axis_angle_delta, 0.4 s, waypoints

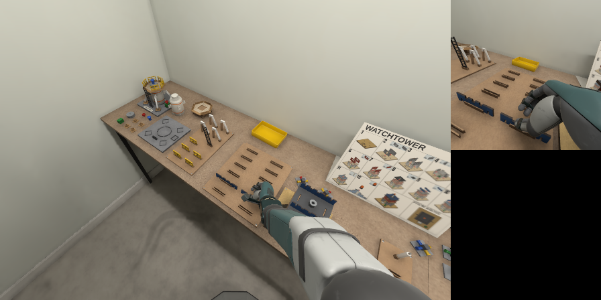R 50 582 58, -41 30 -86, 59 81 0, 15, tips 15 32 124, 24 62 126, 7 61 125. Base. Head 91 50. Camera -61 250 732, -1 64 -77, 100 1 0

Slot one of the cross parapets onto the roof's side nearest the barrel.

position: 0.0 0.0 -3.0; rotation: 1.00 0.02 0.05 0.4; gripper: 1.4; thumb: 0.0 0.0 0.0; index: 0.0 0.0 0.0; middle: 0.1 0.0 -0.1
base: 0.0 0.0 0.0
head: -0.1 0.0
